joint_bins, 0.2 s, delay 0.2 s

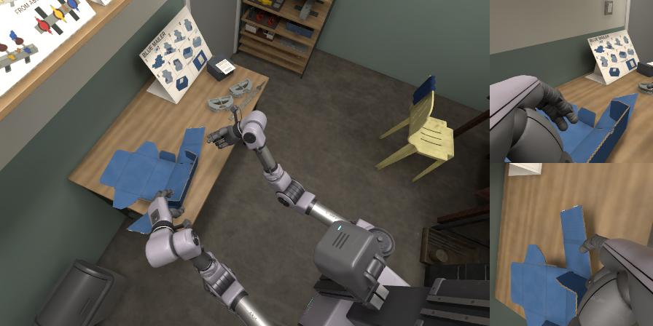R joints 70 -4 66 28 -97 111, 754 -108 1065, 36 91 -22, 39 -36 -85, 96, tips 15 -38 107, 29 132 105, 5 40 64, -11 38 59, -24 25 78. L joints 61 -2 97 28 -106 26, 648 142 1081, 10 -54 -84, -98 8 -17, 50, tips 15 -15 124, 23 -79 125, 5 -80 125, -14 -80 122, -35 -80 110. Torso joints 274. Base. Camera 373 214 1940, 21 -37 -90, -74 -67 10

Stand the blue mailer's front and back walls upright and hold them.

128 128 128 128 128 128 255 128 128 128 128 128 128 128 128 128 128 128 128 128 129 126 128 127 128 127 128 129 133 128 128 128 128 128 128 128 128 128 128 128 128 128 128 128 128 128 128 128
